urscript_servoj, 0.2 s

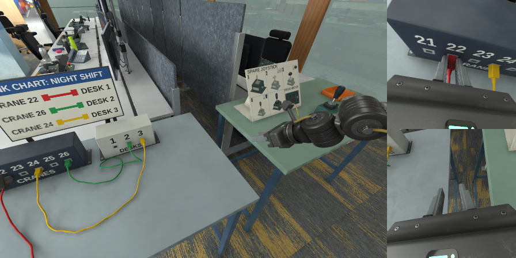R joints 102 66 -106 124 -39 -19 -70, 564 -292 1038, 64 37 -67, 50 -86 0, 33. L joints 92 84 -119 98 -20 -27 -69, 540 650 919, 70 26 -67, 35 -94 0, 17. Torso joints 747. Base. Camera 135 -8 1453, 76 -7 -64, -10 -100 0
servoj([1.7810, 1.1487, -1.8558, 2.1640, -0.6724, -0.3329, -1.2196]) # right
rq_move(179) # right
servoj([1.6116, 1.4723, -2.0757, 1.7154, -0.3422, -0.4662, -1.2056]) # left
rq_move(216) # left
set_torso([0.747])
set_base([0.000, 0.000, 0.0000])

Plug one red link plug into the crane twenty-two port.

servoj([1.7812, 1.1500, -1.8558, 2.1650, -0.6722, -0.3329, -1.2201]) # right
servoj([1.6127, 1.4758, -2.0753, 1.7209, -0.3453, -0.4675, -1.2060]) # left
rq_move(255) # left
set_base([0.000, 0.000, -0.0006])
